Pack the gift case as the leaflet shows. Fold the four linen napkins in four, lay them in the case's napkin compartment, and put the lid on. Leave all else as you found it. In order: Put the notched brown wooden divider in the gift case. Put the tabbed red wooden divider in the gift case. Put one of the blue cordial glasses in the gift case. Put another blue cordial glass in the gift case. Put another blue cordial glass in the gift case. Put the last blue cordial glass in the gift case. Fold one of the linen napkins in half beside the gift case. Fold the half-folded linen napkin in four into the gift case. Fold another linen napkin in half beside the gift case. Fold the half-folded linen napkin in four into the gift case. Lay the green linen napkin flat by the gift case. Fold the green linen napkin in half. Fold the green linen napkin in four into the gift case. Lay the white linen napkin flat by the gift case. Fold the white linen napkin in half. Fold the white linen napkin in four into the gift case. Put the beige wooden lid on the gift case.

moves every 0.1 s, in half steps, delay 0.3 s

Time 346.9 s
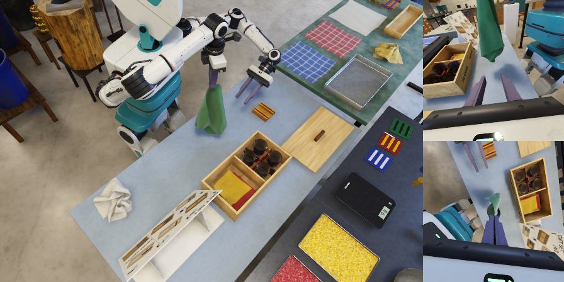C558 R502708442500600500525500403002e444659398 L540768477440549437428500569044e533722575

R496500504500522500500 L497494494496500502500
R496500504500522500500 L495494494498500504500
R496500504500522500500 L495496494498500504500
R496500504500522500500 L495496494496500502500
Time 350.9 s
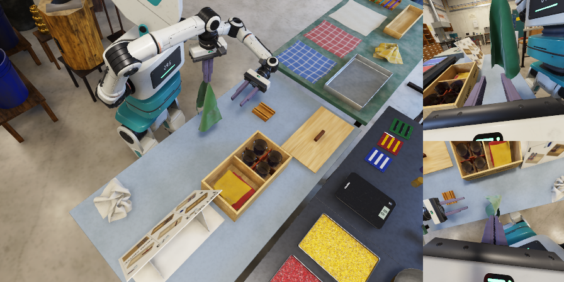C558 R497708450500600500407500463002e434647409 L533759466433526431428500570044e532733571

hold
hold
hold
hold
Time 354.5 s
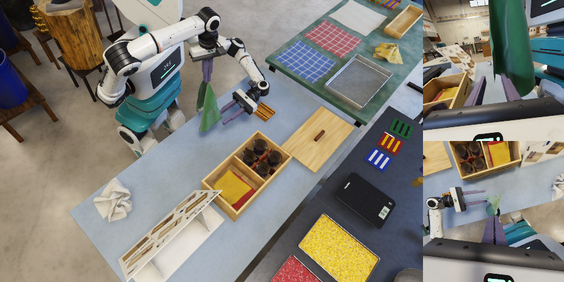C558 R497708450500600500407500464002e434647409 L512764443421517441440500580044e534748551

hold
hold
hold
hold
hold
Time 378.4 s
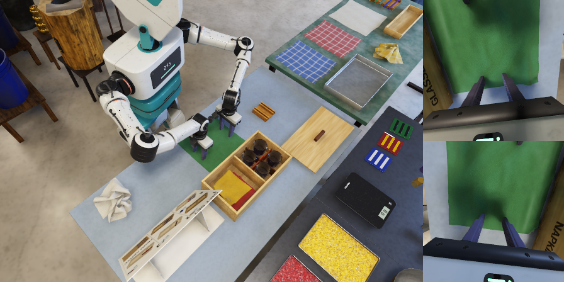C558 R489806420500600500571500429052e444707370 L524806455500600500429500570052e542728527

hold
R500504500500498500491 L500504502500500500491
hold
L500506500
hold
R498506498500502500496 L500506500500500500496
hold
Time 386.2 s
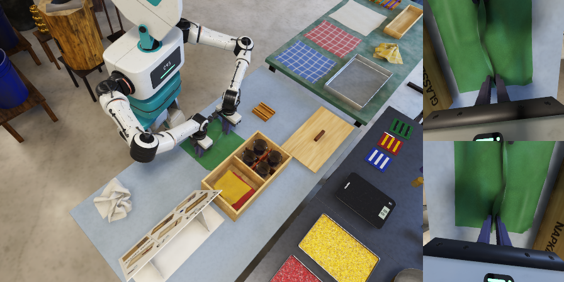C558 R489806420500600500571500429014e444707369 L524806455500600500429500570011e542728527

hold
hold
L500506502500500500503
hold
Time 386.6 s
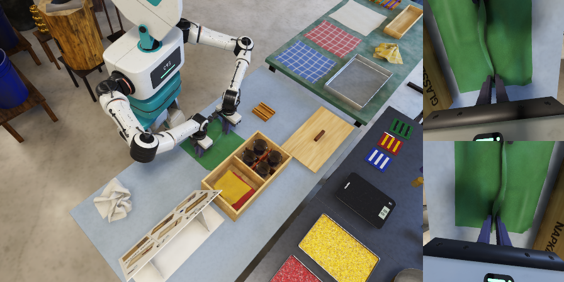C558 R489806420500600500571500429014e444707369 L524806455500600500429500570011e542728527

R500506500
hold
R500504498
L500506502502500500497
hold
L500508502
R500504500
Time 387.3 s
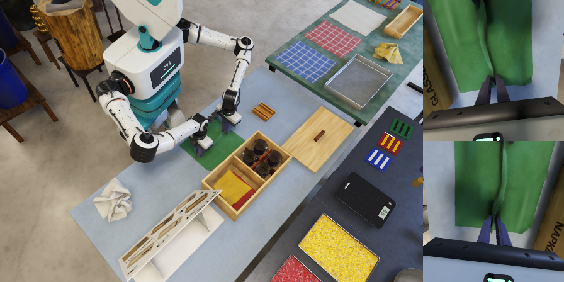C558 R489806420500600500571500429013e444707369 L524806455500600500429501570014e542728527

L500506500
hold
hold
L500506502500500500503
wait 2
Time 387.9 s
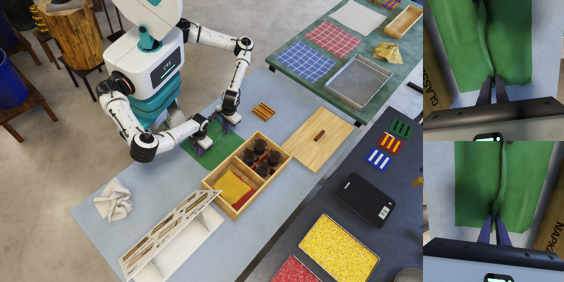C558 R489806420500600500571500429013e444707369 L524806455501600500429500570011e542728527

L500508500
L500508500500500502497
L500506502
hold
L500506502500500500509
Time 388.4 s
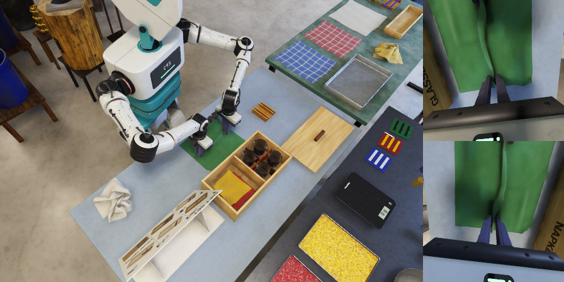C558 R489806420500600500571500429013e444707369 L524806455500600500429500570014e542728527

hold
hold
hold
hold
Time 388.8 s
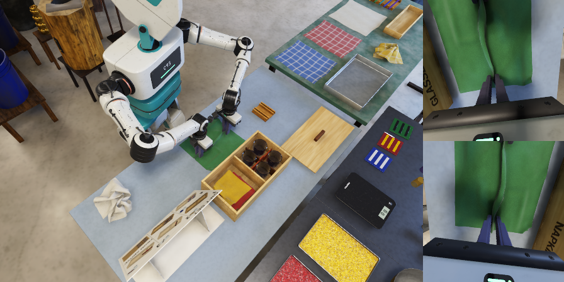C558 R489806420500600500571500429013e444707369 L524806455500600500429500571011e542728527

R500502500 L500508500
hold
R500504500 L500506502
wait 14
R500502500500500502494 L500508502500498500494
hold
R500504500 L500506502502500500500
R500504500500500500497
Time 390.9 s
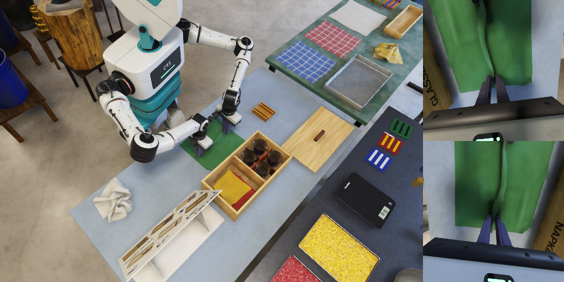C558 R489806420500600500571500429013e444707369 L524806455500600500429500570013e542728528

L500506500500500500497
hold
hold
hold
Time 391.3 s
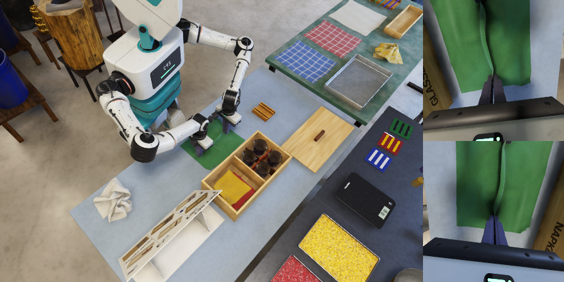C558 R489806420500600500571500429002e445707370 L524806455500600500429500570002e542728527

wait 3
L500508500
hold
L500506500
hold
hold
R498496500 L500498500
R498486498 L500488500
R500472498 L500474500
R500464500 L500464500
R500460500 L500460500
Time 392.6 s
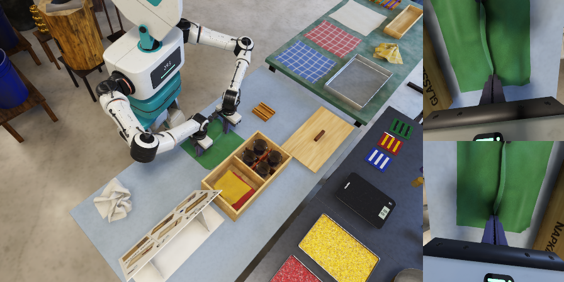C558 R489805420499600500571500429002e444707369 L524805455500600500429500570002e542728527

R502456500 L500456500
R500454500 L500454500500502500500
R500454500502500500500 L500456502
R500456498 L500456500
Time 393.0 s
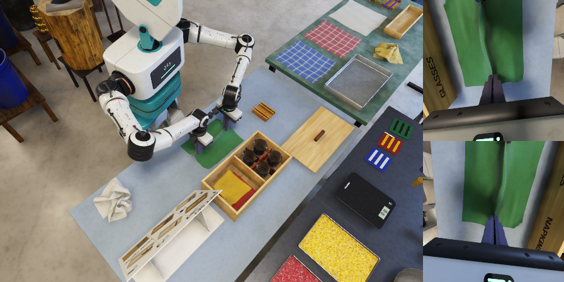C558 R489796420499600500571500429002e442702369 L524797455500600500429500570002e542724528

R500456500 L500456500
R498456500 L498454502
R496456502e492474503 L496456504
R494456505e492470505 L495456507
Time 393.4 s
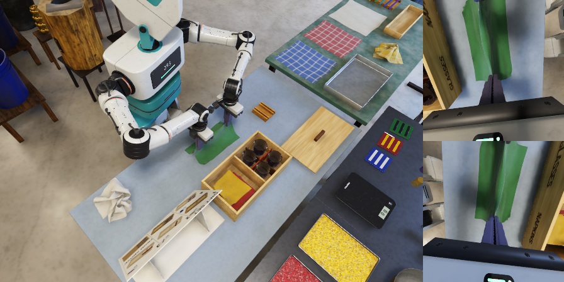C558 R489786420500600501571501429002e439698368 L524787455500600500429500571002e543719528

R493458509 L493458507
R487462513e496490502 L489462511e501474506
R485464514e492482503 L485464514
R482472518 L482472518
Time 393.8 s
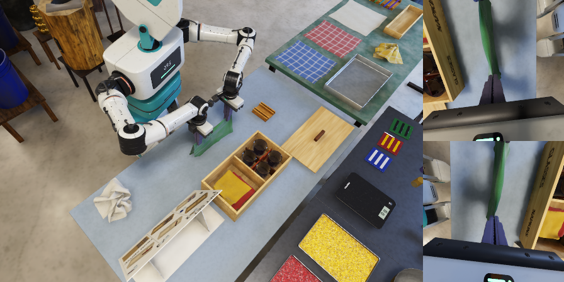C558 R488777421500600501571501429002e437692368 L523777457500600500429501571002e543715529

R476480523 L476480523
R473488527 L473488527
R471494529 L471494529
R469498531 L469498531
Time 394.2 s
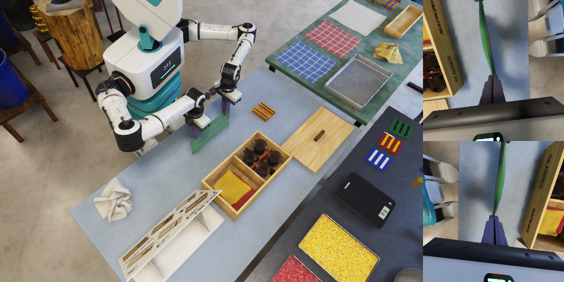C558 R484770425500600500571501429002e436688369 L519771460501600500429501571002e543711531

R467498532 L469498531
R471498529 L471500529
R476500525 L474500525
R482500518 L480500518
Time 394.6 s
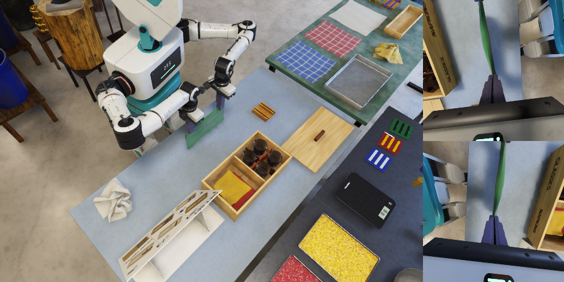C558 R477769432500600500571500429002e436687370 L512770467501600499429501571002e543711535

R487500513 L487500513
R493500507 L495500507
L498500502
hold
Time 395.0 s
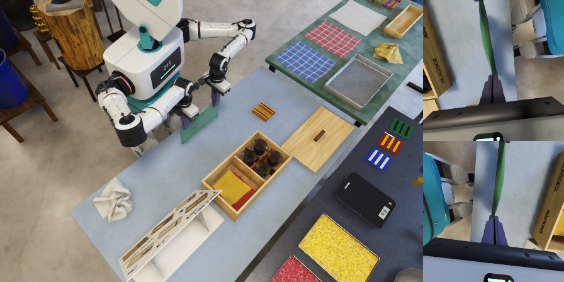C558 R473769436500600500571501429002e437685371 L507770471500600500429500571002e543711537

hold
hold
hold
hold
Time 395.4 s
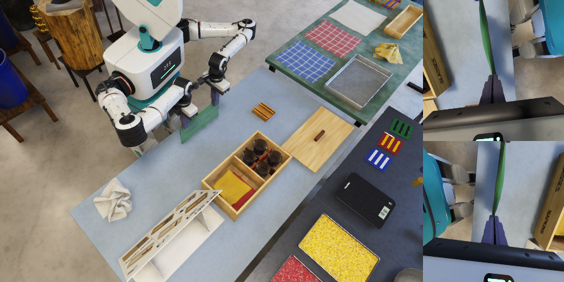C558 R472769436500600501571501429002e437685371 L507770472500600500429500571002e543711537

hold
hold
R502506498 L502506498502500502500
R504512496 L504514496
R507520493502502502500 L507520493502500504500
